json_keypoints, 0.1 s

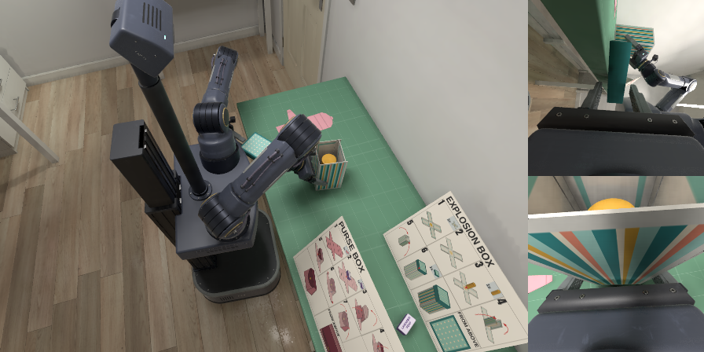R 448 25 61, 73 0 -68, -1 -100 0, 105. L 160 270 16, 66 -75 0, 0 0 100, 50. Base. Camera 172 -635 1154, 4 53 -85, 98 -17 -6
{"right": {"points": [360.6, 25.5, 143.1, 448.6, 87.7, 61.2, 447.7, -37.4, 60.8]}, "left": {"points": [80.6, 360.5, 15.4, 159.5, 270.2, 50.6, 159.6, 270.1, -19.4]}, "base": [0.0, 0.0, 0.000]}

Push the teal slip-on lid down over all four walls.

{"right": {"points": [361.1, 26.0, 142.5, 449.1, 86.8, 60.5, 448.1, -35.8, 60.1]}, "left": {"points": [80.6, 360.5, 15.3, 159.5, 270.3, 49.1, 159.7, 270.2, -17.9]}, "base": [0.1, 0.0, 0.000]}
